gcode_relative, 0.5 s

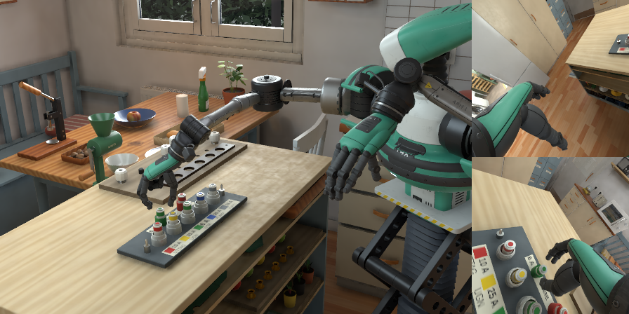R 624 -364 80, -1 0 -100, 90 -44 0, 39, tips 15 20 124, 24 74 125, 6 74 126, -10 40 63, -22 39 56. L 444 171 298, 0 0 -100, -100 0 0, 96, tips 15 12 123, 21 -106 124, 4 -106 125, -13 -107 122, -28 -104 102. Base. Camera 1123 884 747, -47 -80 -38, -86 52 -2

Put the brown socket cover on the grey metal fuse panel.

T1 G91 G1 X-71.9 Y-79.9 Z20.8 A-0.2 B-0.1 C-8.7 S39.6
T1 M100 (little) 0.5 0.0 2.3
